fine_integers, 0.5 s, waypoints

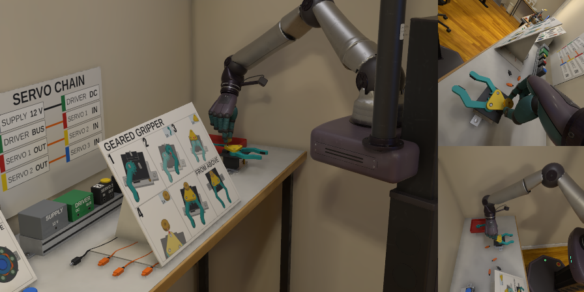R 586 33 97, -1 0 -100, -44 90 0, 9, tips 15 30 124, 15 63 125, 6 45 63, -10 43 56, -22 42 51. Base. Camera -795 1275 650, 72 -63 -30, -66 -75 -1
58613,3305,9686,7148,-30544,-39,922,1507,2959,12414,1519,6307,12520,645,4456,6304,-1050,4299,5581,-2205,4168,5097,0,0,0

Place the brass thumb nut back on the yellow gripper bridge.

58638,3321,8634,7136,-30549,-50,0,1627,4289,12051,1706,5007,12122,638,4411,6331,-1072,4332,5558,-2165,4164,5095,-2,13,0
